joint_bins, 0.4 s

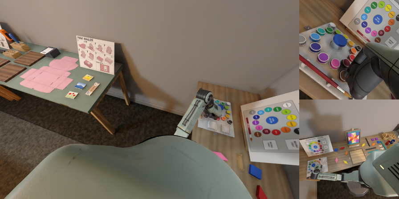R joints 6 20 99 -34 -100 55, 626 -160 40, 0 0 -100, 31 -95 0, 0, tips 28 53 96, 23 57 149, 8 53 90, -13 48 80. Torso joints 576. Base. Camera 92 36 765, 49 29 -82, 51 -86 0

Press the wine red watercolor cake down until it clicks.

140 138 104 133 146 126 0 128 128 128 128 128 128 128 128 128 128 128 128 128 128 128 128
